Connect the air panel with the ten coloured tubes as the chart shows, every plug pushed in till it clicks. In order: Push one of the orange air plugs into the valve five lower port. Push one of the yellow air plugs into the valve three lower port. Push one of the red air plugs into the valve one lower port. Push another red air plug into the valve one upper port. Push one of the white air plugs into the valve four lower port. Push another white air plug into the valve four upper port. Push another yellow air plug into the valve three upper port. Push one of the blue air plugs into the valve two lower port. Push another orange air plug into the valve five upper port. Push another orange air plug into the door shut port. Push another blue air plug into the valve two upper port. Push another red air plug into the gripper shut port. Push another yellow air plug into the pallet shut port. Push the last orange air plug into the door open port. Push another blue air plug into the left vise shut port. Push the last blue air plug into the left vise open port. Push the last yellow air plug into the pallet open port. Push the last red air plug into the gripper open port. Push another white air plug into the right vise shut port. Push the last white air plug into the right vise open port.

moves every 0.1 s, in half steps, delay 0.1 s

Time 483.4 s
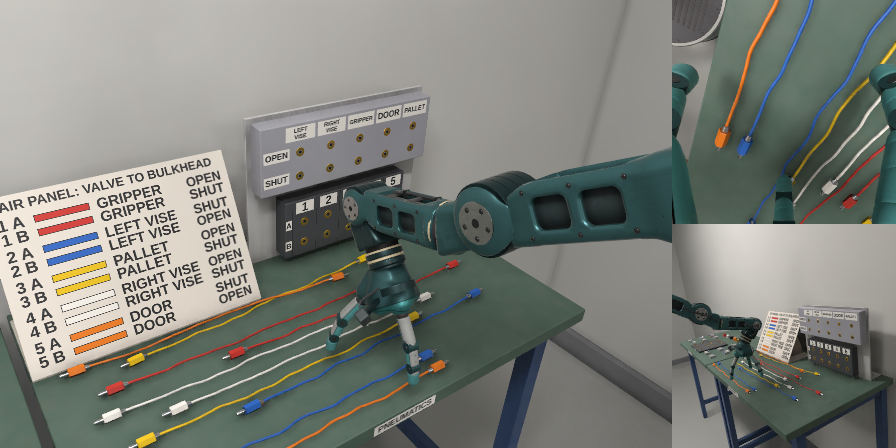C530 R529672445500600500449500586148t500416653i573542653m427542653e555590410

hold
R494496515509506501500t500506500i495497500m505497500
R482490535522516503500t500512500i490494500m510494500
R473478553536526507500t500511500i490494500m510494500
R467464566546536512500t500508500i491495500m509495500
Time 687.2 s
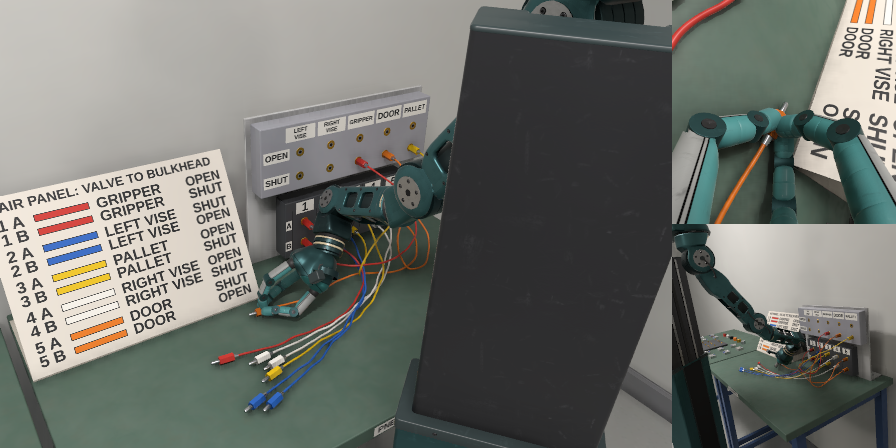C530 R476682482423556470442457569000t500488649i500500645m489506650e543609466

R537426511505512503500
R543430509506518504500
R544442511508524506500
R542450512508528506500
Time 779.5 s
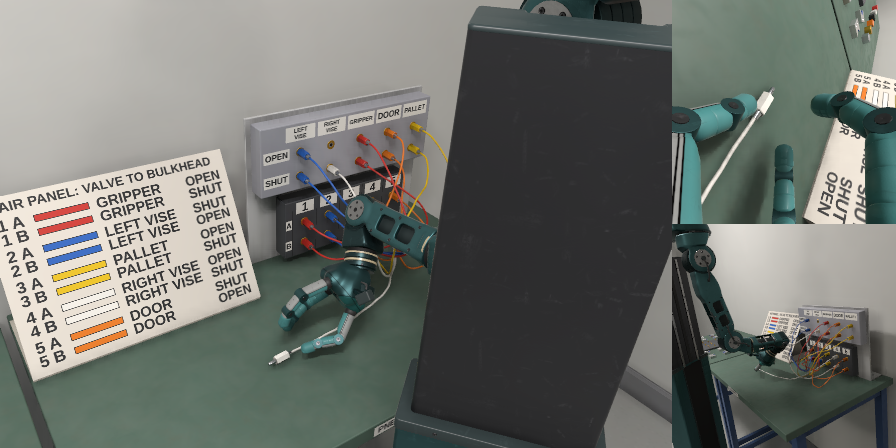C530 R492675456427551455432451555054t500465653i530517652m469518653e562622440

hold
R499502498t500503500i498499500m503498500
R493510492498498494500t500505500i496498500m505497500
R485516486497496490500t500505500i496498500
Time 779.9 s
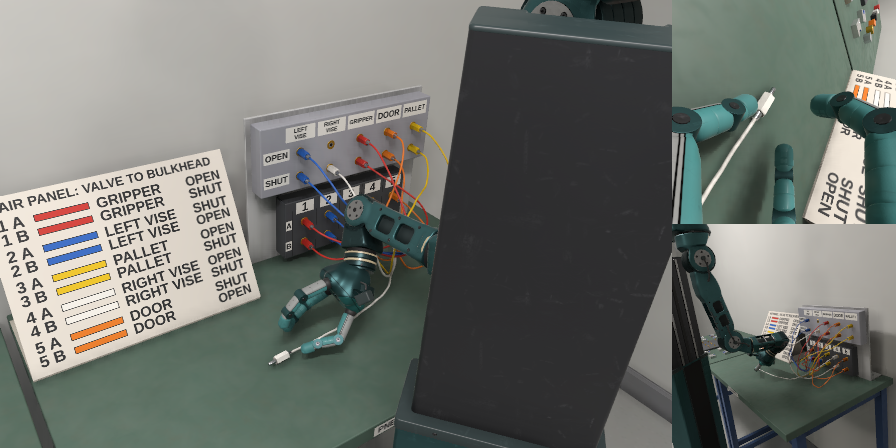C530 R492676455427552455432452555051t500467653i529517652m471517653e561622440

R482518483497496490500t500505500i496498500m505497500
R484518484498498492500t500505500i496498500m505497500
R489516487498498494500t500505500i496498500m505497500
R491516490499498496500t500505500i496498500m505497500
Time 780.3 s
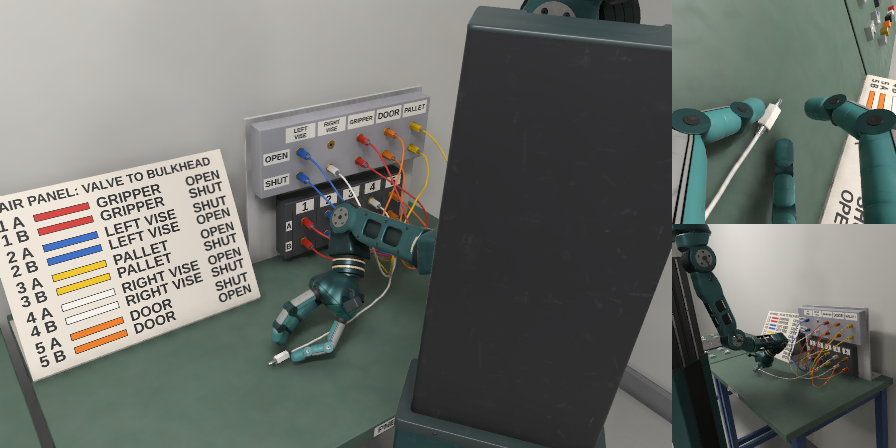C530 R488680452432555452428457554038t500473653i524514652m477513653e558621442

R494514494t500505500i496498500m505497500
R497512497t500505500i496498500m505497500
R497510499t500505500i496498500m505497500
R497508499t500505500i496498500m505497500
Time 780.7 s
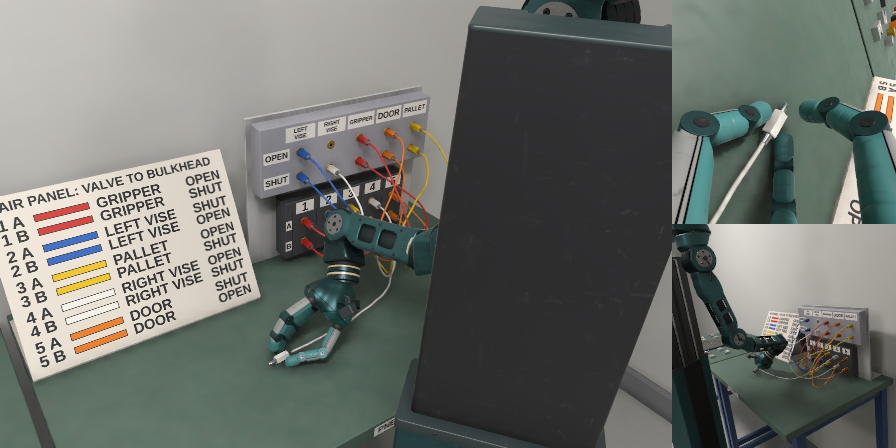C530 R487683451433556451427459554026t500480653i520512652m482510653e556621443

R499510498t500505500i496498500m505497500
R500512500t500499500i496498500m501500500
R500514500t500498500i496497500
R500516500i496497500
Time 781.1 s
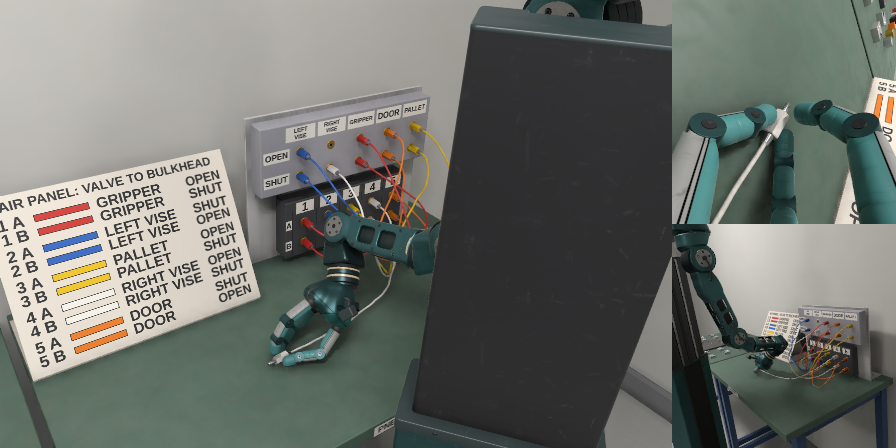C530 R487683451432555451427458554017t500484652i516509653m486508653e555620444

R502516499i496497500
Ri495497500
Rt500507497i489494493m511493494
Rt500517491i479488484m523487485
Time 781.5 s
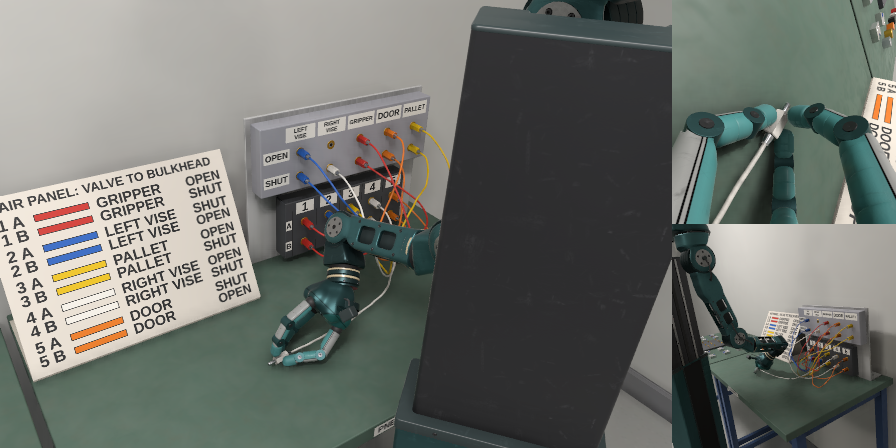C530 R487683450432554451427457554013t500484651i510506652m486508652e555620444

Rt500524486i474485477m531482476
R502514499i478488482
Rt500522487i479488482m529483477
R502516499
hold
R503510501
R511486507504504499500
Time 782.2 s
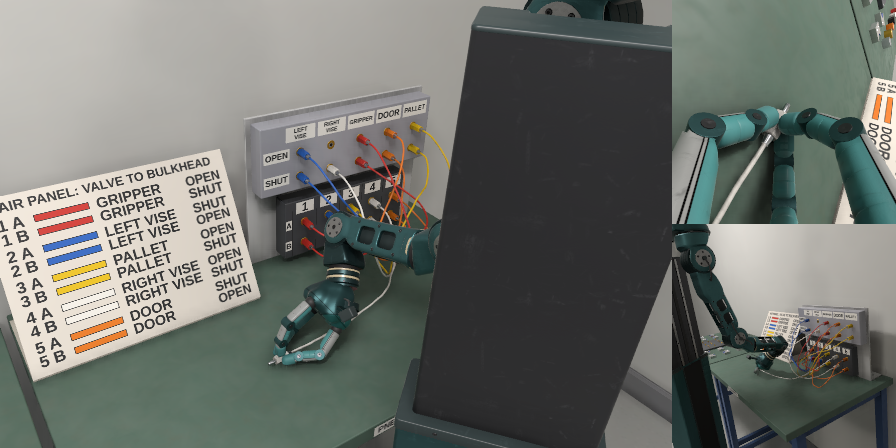C530 R487684451432554451427457554004t500486651i503502647m489507651e555620444

R521456514506510504500
R526428521505520515500i484491486
R527414525504532520500
R525404532499550515500
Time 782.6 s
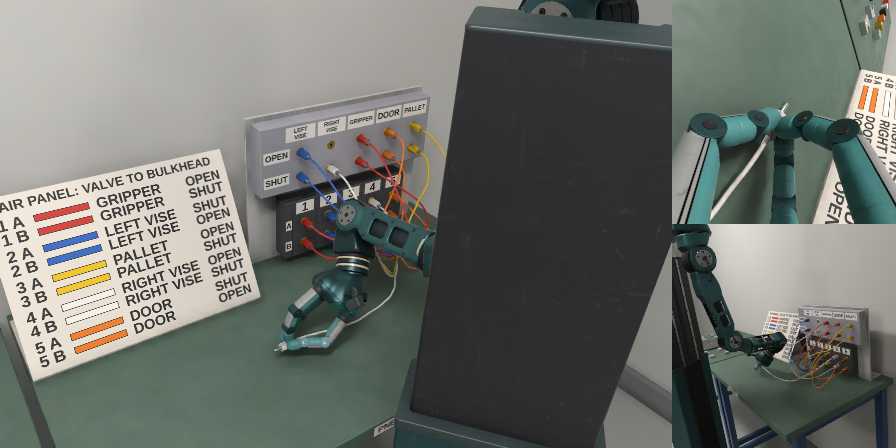C530 R490675454427553458433453558000t500488650i500500645m489506651e562622439

R522396541490566509500
R518392549482570504500
R515390552477568501500
R513390553477562501500
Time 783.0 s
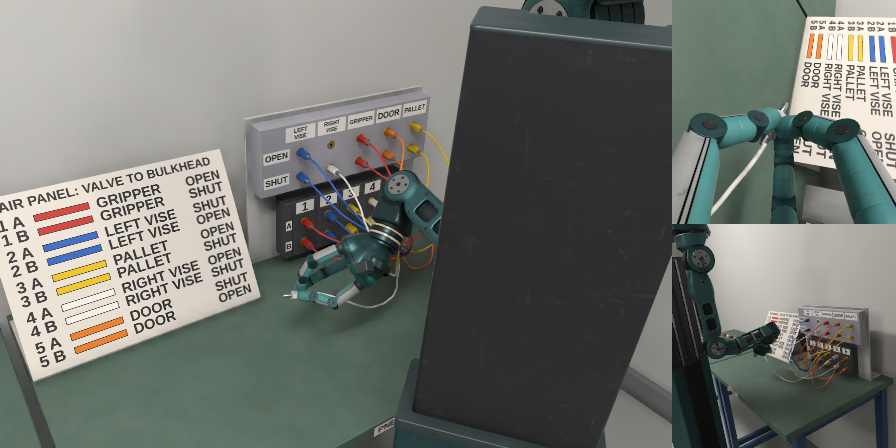C530 R494654463412547490466453581000t500488650i500500645m489506651e572623426

R515392554477560501500
R520398563477556501500
R524404574479554501500
R528416592481552500500
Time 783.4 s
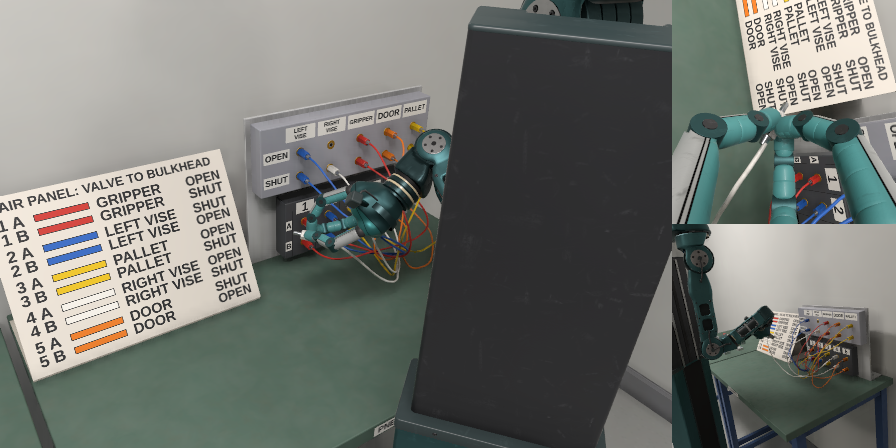C530 R498632475415548521505467594000t500488650i500500645m489506651e573623424

R532430605482550497500
R537444612486546496500
R538454616488544496500t500517490i487492489m525485481
R540458615488544496500t500518489i485492488m526485479
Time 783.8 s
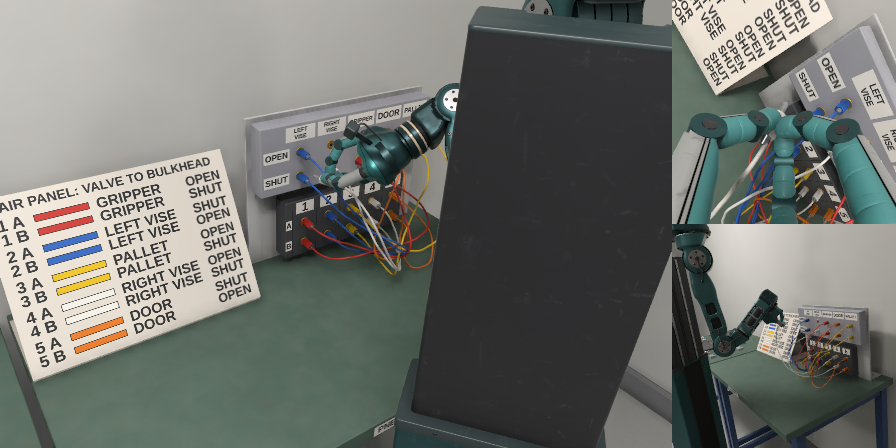C530 R505617496427554543538479590000t500488650i500500645m489506651e568623438

R537462614491544497500t500517490i487492489m525485481
R527482603492538496500t500518489i485492487m526485479
R513508584495528497500t500519488i484491486m528484477
R498536558497516499500
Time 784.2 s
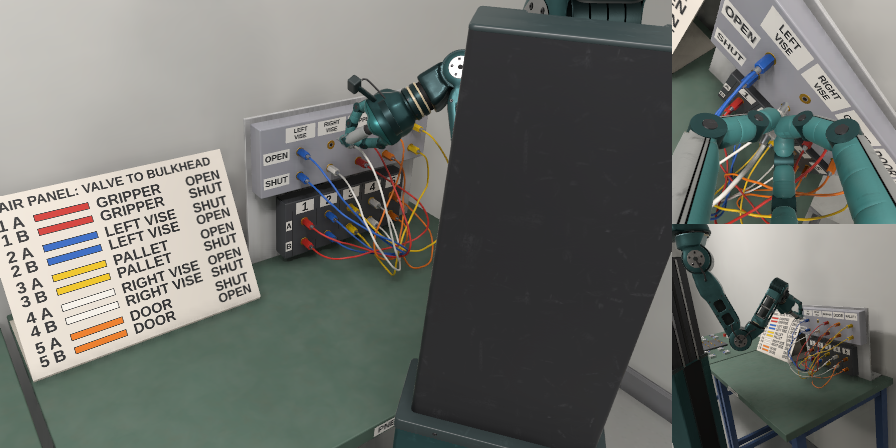C530 R514610520444560558562484577000t500488650i500500645m489506651e566619454

R487554536
R484546522
R486526515
R492510509
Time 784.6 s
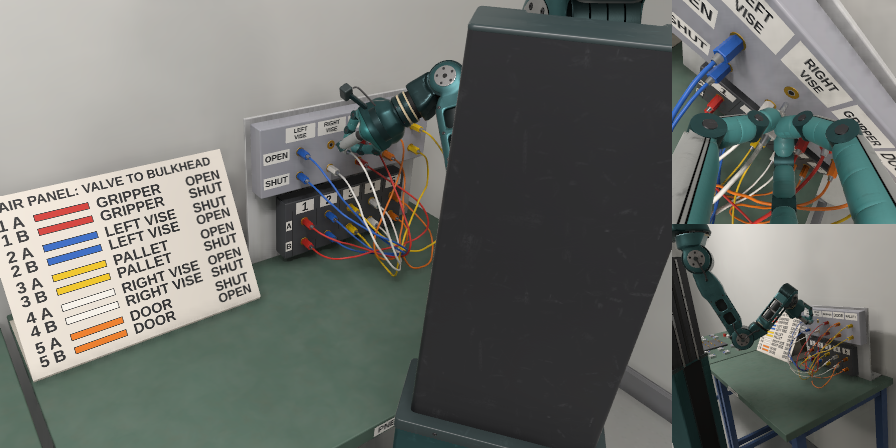C530 R512619530449561560567485572000t500488649i500500645m489506651e565619455

R497504503t500514492i490494492m522487484
Rt500512493i492495494m520489486
hold
R500500500
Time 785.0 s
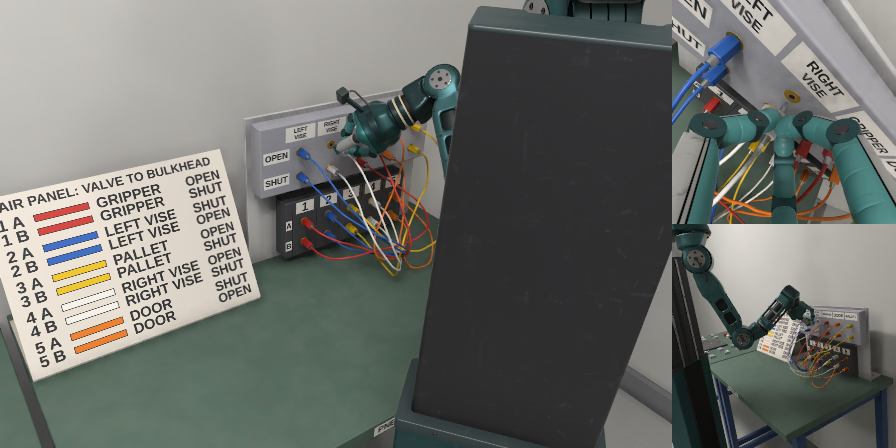C530 R511620531449561561567485572000t500488650i500500645m489506651e565619455

R497500503500502500500
R494498508499506498500
R493498511
R493498511
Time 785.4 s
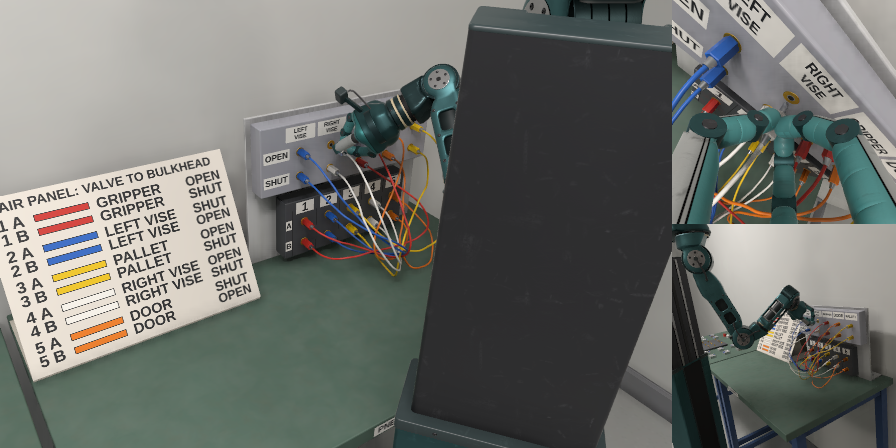C530 R511620532450561562569484571000t500488649i500500645m489506651e565618456

R493500511
R493500511
R494500508
Rt500514493i490494493m522487485
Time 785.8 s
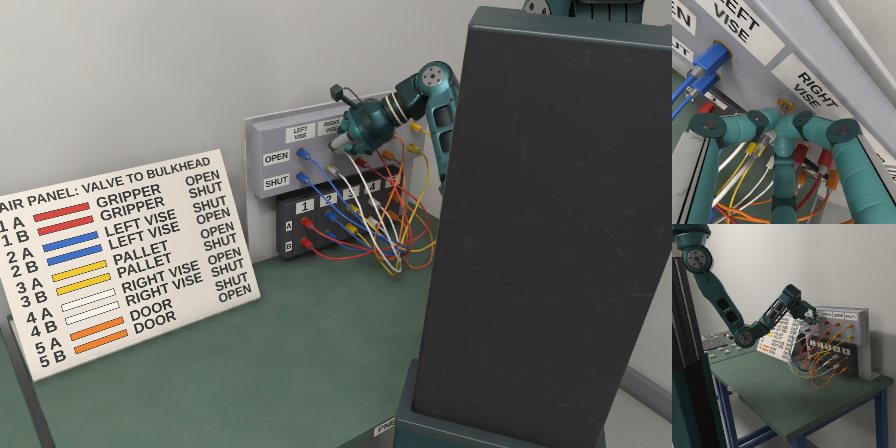C530 R510620534451562562569484571000t500488649i500500645m489506651e564618458

Rt500517491i487493490m525486482
Rt500519489i485491487m527484479
Rt500521487i483490484m529483476
R496500506501502502500i482490484
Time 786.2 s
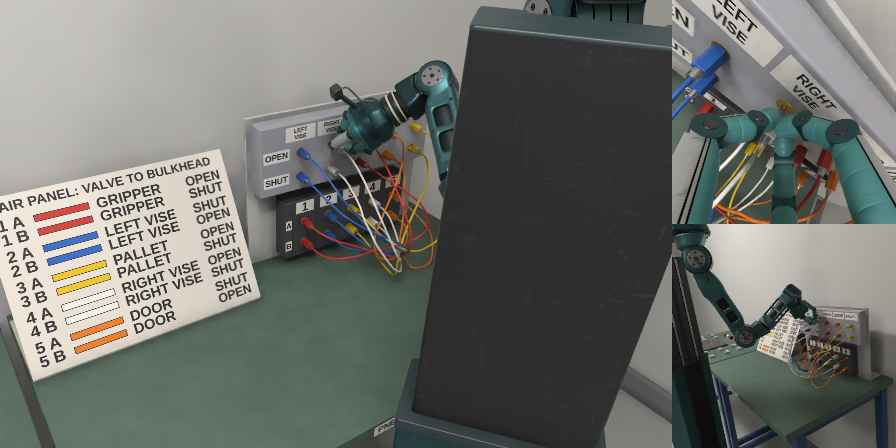C530 R509620535451562562569484571000t500488650i500500645m489506651e564618458

R492500509m530483476
R489500512500500500500
R490500514
R488502514
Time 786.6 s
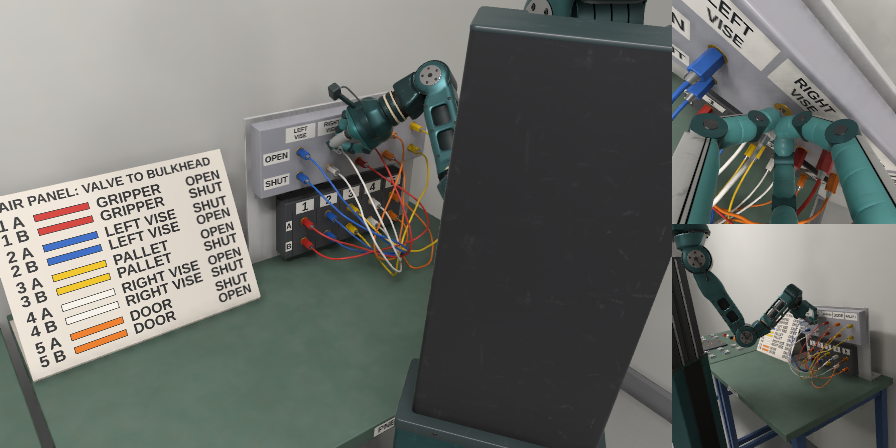C530 R509620536451562562569485570000t500488650i499500645m489506651e563617459

R487502517
R485502520
R484502522
R484502522
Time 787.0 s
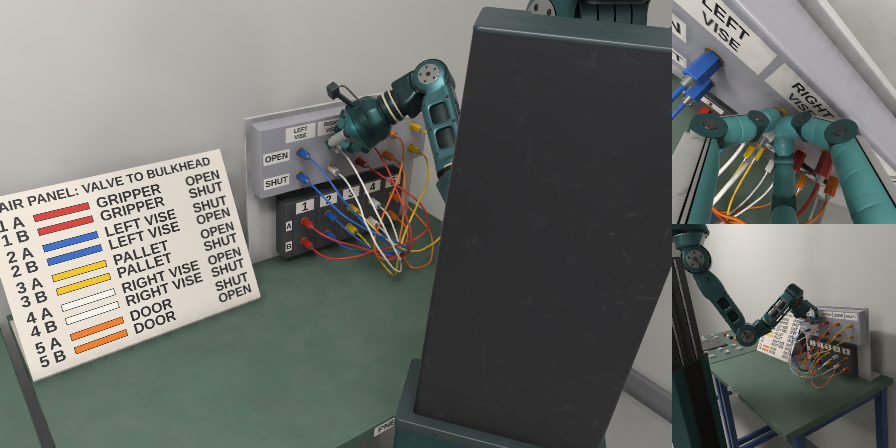C530 R508620537451562561569485571001t500488650i499499645m489506651e563617460

R484504522
hold
hold
R489504512i485491486
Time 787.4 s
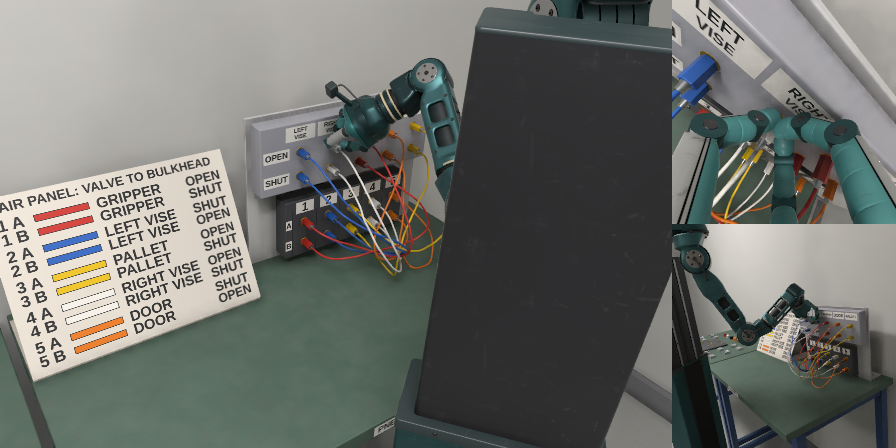C530 R507620537451562561569485571001t500488650i498499644m489506651e562616461

R494504506t500509494i496498496m518490486
R499504503t500485501i521512506m492505498
R501504497t500470503i534520508m473516501
R506502492t500469504i543525509m471517503
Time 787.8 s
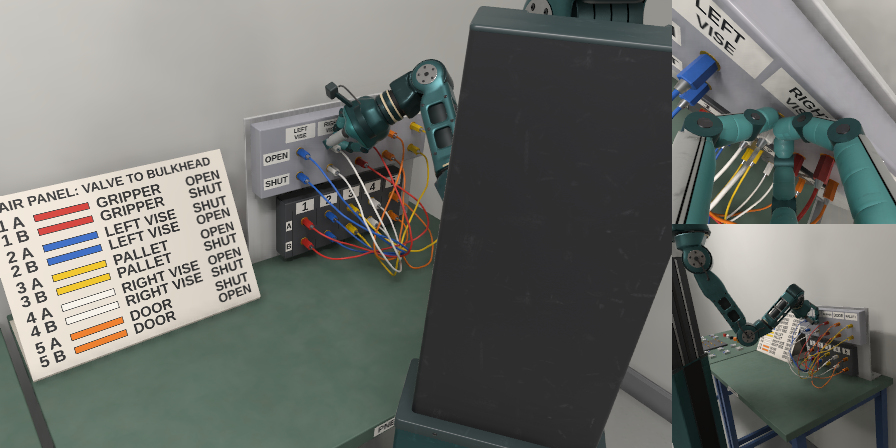C530 R508621537451562561569485571007t500481650i501501643m487508649e563617460

R511494488t500479501i546527507m477513502
R518486479i544525503m490506500
R527478468t500497500i537522500m497502500
R535468453500500500500i529517498
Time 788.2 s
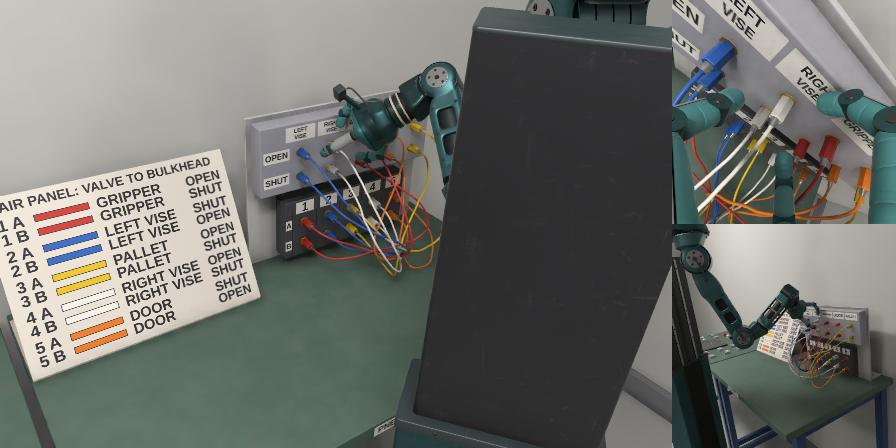C530 R512619531451561562569484570077t500453652i541523651m460523652e564618456

R543462440
R552452428501502502500i491495502
R555446423501502504500i481489503
R546454435502504506500i481489503
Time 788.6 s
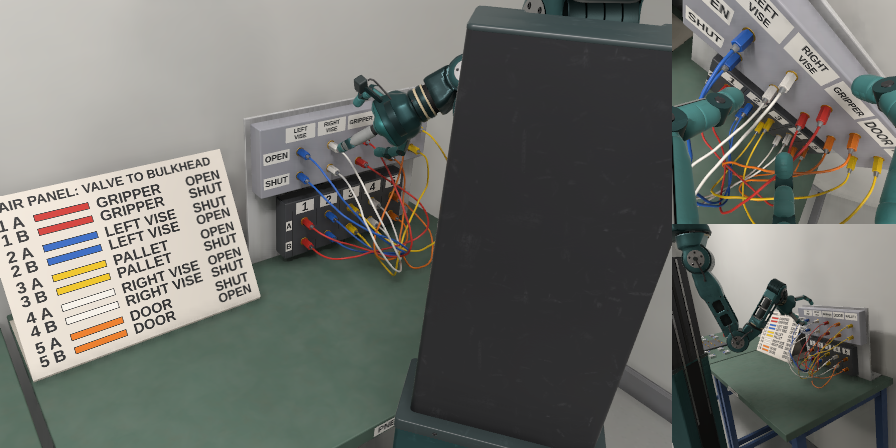C530 R521610519451560563570485569089t500453653i556532651m460523653e568620450

R533470453502504508500
R516484478i495497500
hold
R500498500
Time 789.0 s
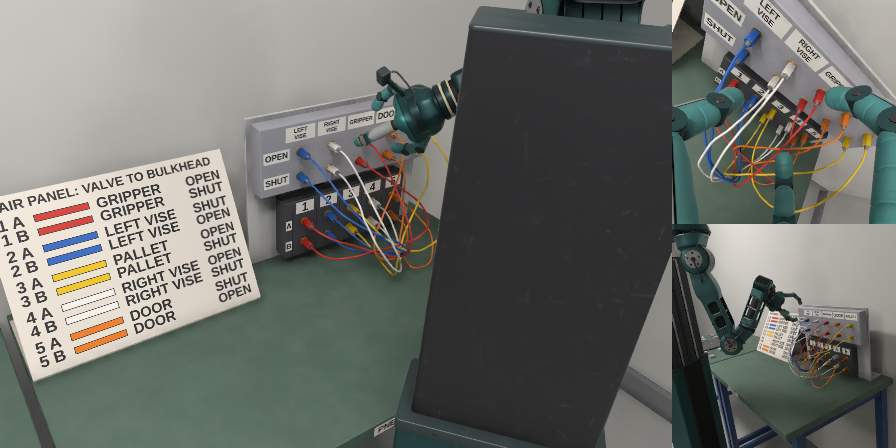C530 R526604510450557565572486568077t500453653i541524653m460523653e570622445

hold
hold
hold
hold
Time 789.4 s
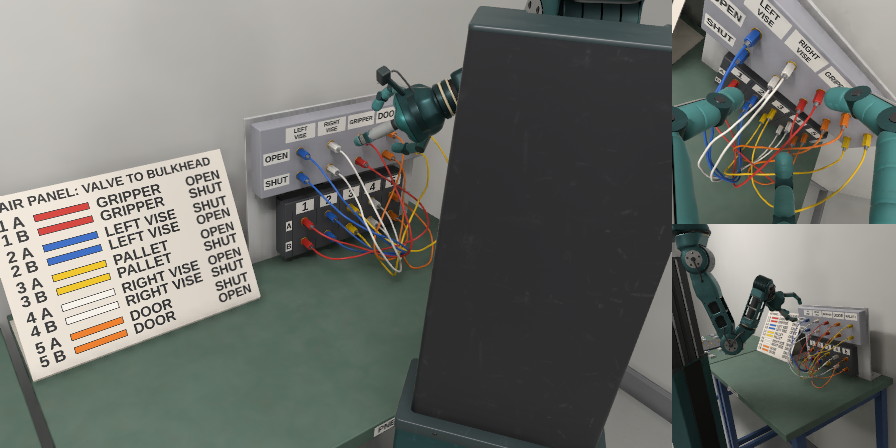C530 R526604510450557565572486568077t500453653i541523652m460523653e570622446

hold
hold
hold
hold
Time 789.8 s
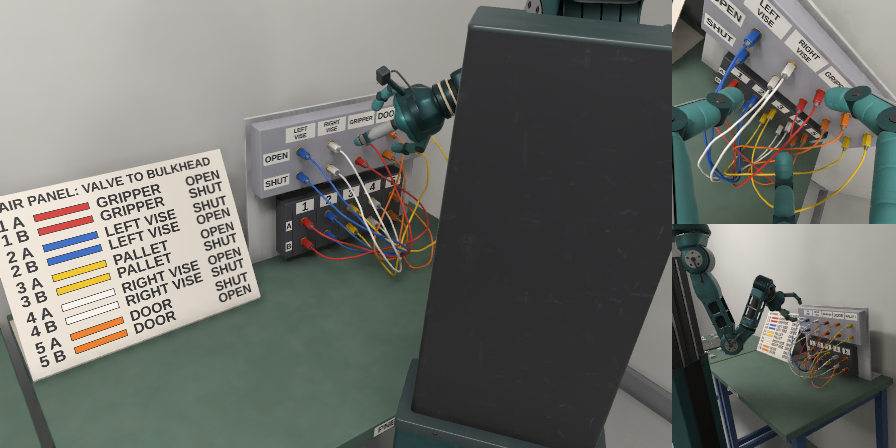C530 R526604510450557565572486568077t500453653i541523652m460523653e570622446

hold
hold
